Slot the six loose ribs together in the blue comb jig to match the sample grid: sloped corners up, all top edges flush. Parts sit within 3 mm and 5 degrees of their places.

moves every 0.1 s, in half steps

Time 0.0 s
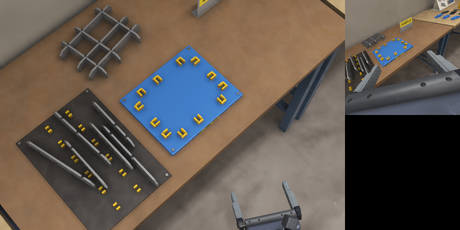C565 R549777337483534593598494520110e506693269

R500500500500500500460
R498500500498498498460
R494502503497494494460
R490506504494488487460
R486508504488482478460
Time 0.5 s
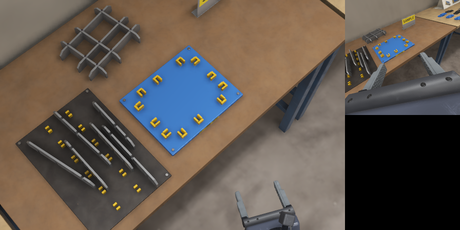C565 R548778337480539590596487527077e506693269

R481510505485472468460
R474512504484462460460
R476514502483454454461
R478516499482450450500
R481518497484446450500
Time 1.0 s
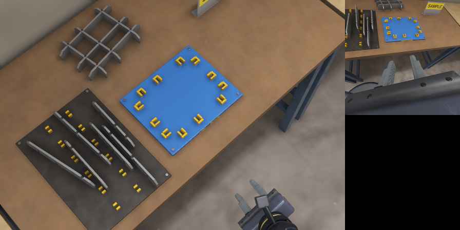C565 R541782338469562572565459564032e501693266

R485518496486442450500
R491520497488440451500
R494520499490438451500
R498520500494436450500
R502520502495434452500
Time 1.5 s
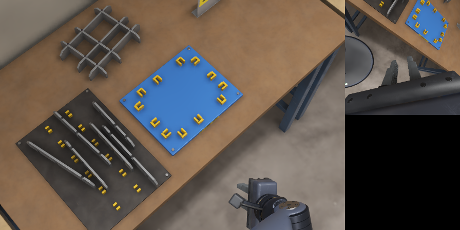C565 R539788337469583547496450586024e502693266

R505520505495432452500
R508522511497430454500
R510520515499430456500
R511520521499428456500
R510520527501426455500
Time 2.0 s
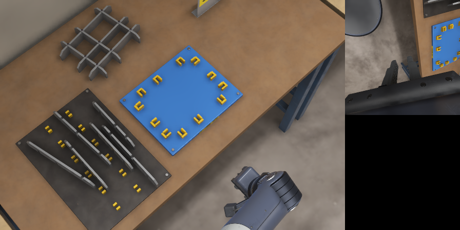C565 R542793342484594529425469559024e505693269

R509522533501424457500
R506522538501422457500
R503520544503422457500
R498520551504422459500
R494520556504422461500
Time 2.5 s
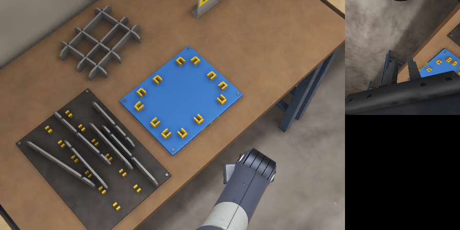C565 R542799354503596526401506490024e509693276

R487520561506420461500
R482518564506418459500
R472518567506418459500
R462518569508418460500
R454518570510420462500
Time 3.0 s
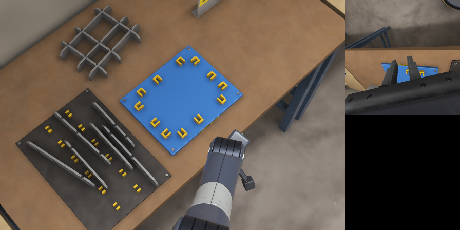C565 R535805372514591540445541427025e510695287

R444518571510418462500
R436516569510418462500
R425514566512420462500
R413514562514418461500
R406514557515418463500
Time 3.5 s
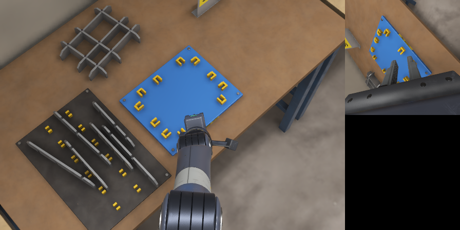C565 R514809390508581559527555421024e507698299

R420512543513436470500
R447508524509460482500
R465504509507476491500
R473502506505482493500
R473502508505482491500
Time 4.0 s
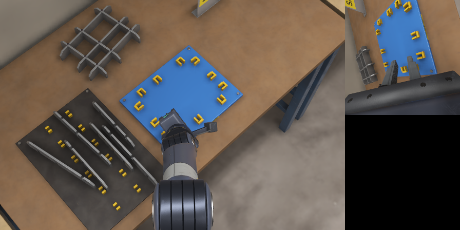C565 R501811396499575566559553440024e504700304

R473502510505482491500
R473504508505482491500
R471504507505480493500
R465504508505476491500
R435506512509458482500
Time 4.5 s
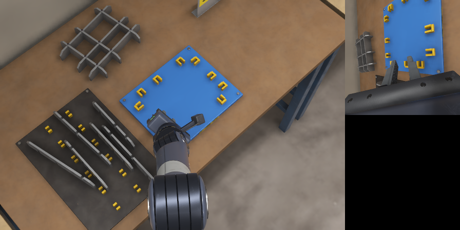C565 R492812398492572569576549457024e502701307

R399508516516436475500
R376510509522424470500
R365512501523420468500
R360510487528420469500
R359508475528418471500
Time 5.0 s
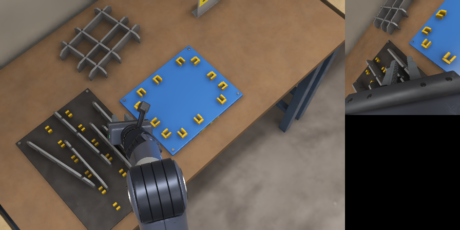C565 R457815398462564567592525529024e493706314

R371506467526424474500
R389506465525436480500
R414504467520448485500
R439504471515462490500
R465502481509478495500
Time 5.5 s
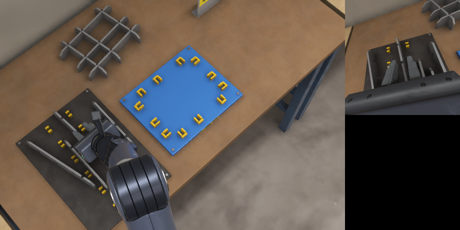C565 R432817390442560555569501572024e484709316

R484500490504490499500
R495500497500496500500
hold
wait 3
R502498500
R504498499
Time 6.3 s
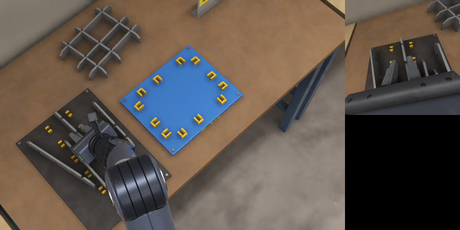C565 R431817389441560553567500574024e484710317

hold
hold
hold
R499506504
R497516509500502500500
R499528506
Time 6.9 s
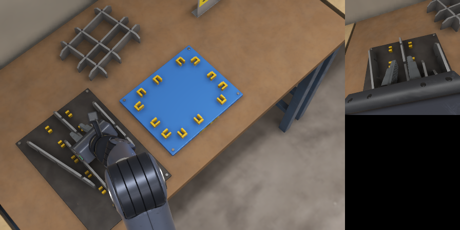C565 R431819390441560554567500574024e483711318

R500534500500502500500
R502534500
R502528498
R502518500
R502510498
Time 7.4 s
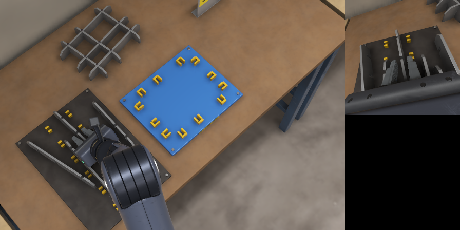C565 R431827390441560554568500573024e480716324

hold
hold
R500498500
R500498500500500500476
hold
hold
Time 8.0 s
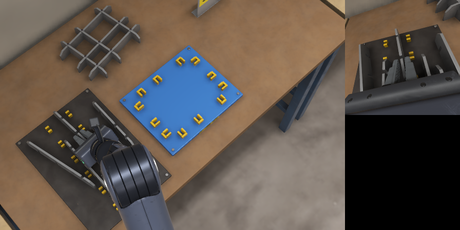C565 R431827390441561554568500573010e480716324

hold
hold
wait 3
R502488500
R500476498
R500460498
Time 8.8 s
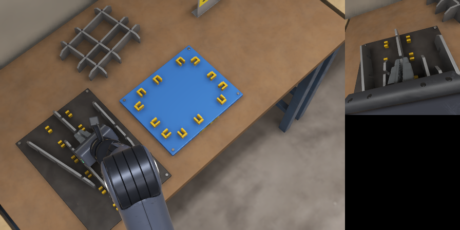C565 R430825390442561554568500573006e481715323

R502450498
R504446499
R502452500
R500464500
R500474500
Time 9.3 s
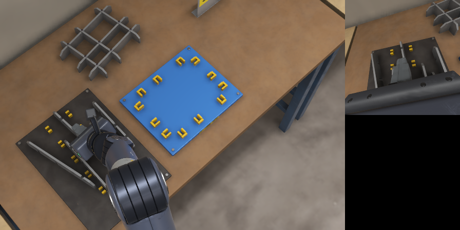C565 R430813390441560554568500573000e484708314

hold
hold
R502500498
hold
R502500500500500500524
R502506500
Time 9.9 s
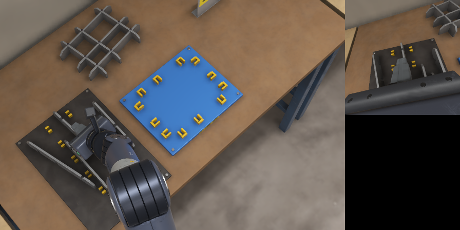C565 R431811390441560554568500573000e485707313

R502512498
R502522498
R502528498
R502528498
R502520498
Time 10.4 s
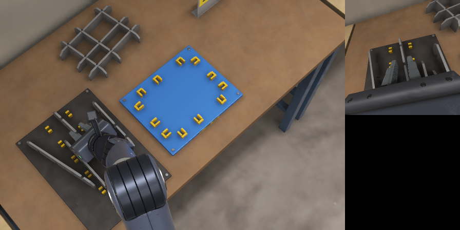C565 R431818390441561554568500573024e483710317

R500512498
hold
hold
R502504500
R502512500
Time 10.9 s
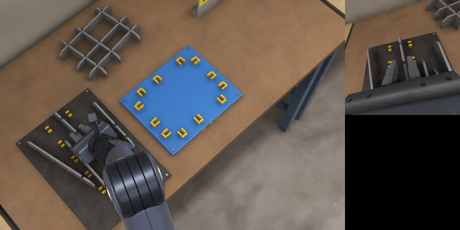C565 R430820390441561554568500573024e482711319

R502522500500502502500
R502526500
R502524500500500500500
R502522500
R502516500
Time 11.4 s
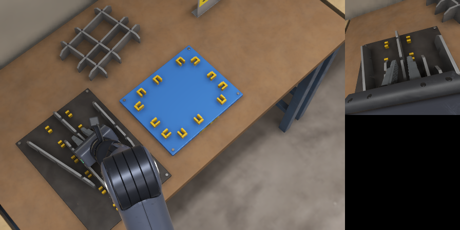C565 R431826390442560554568501573024e480715323

R502508498
hold
hold
R500498500500500500476
hold
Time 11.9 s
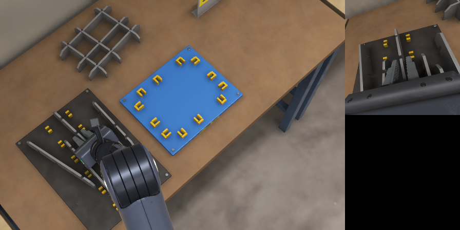C565 R431827390442560554568501573015e480716324

hold
hold
hold
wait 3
R502490500
R502478500
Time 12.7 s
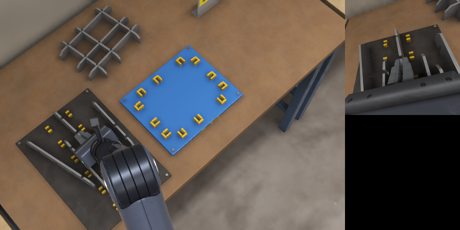C565 R431827390442561554568501573006e480716324

R502460500
R502450500
R502444498
R502446498
R502458498
